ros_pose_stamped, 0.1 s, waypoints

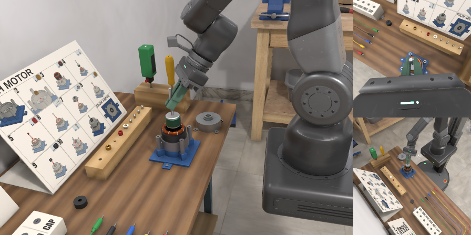R 425 -41 163, 53 29 -80, 48 -88 0, 7. Camera 178 674 579, 27 -81 -52, -96 -27 -7
pose: {position: {x: 0.4248, y: -0.0408, z: 0.1628}, orientation: {x: -0.919, y: -0.235, z: -0.308, w: 0.079}}
gripper: {position: 0.0074}

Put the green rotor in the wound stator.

pose: {position: {x: 0.4250, y: -0.0407, z: 0.1437}, orientation: {x: -0.918, y: -0.236, z: -0.308, w: 0.079}}
gripper: {position: 0.0000}
